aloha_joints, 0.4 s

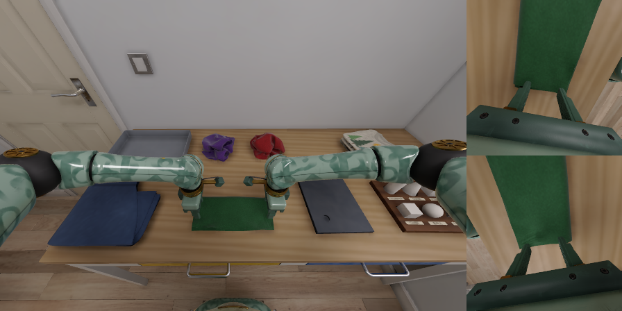R joints 85 32 -109 105 96 -81 11, 417 -129 53, 0 0 -100, 100 0 0, 55. L joints 82 32 -105 104 97 -86 11, 416 125 52, -1 1 -100, -100 1 1, 53. Torso joints 341. Base. Head 0 46. Camera 146 0 598, 70 0 -72, 0 -100 0
[1.424, 0.553, -1.828, 1.816, 1.689, -1.498, 0.196, 0.48, 1.488, 0.555, -1.909, 1.831, 1.680, -1.413, 0.194, 0.50, 0.341, 0.000, 0.000, 0.000, -0.001, 0.800]

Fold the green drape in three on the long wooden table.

[1.419, 0.552, -1.831, 1.817, 1.676, -1.495, 0.201, 0.51, 1.481, 0.554, -1.909, 1.828, 1.667, -1.408, 0.194, 0.50, 0.341, 0.000, 0.000, 0.000, -0.002, 0.800]
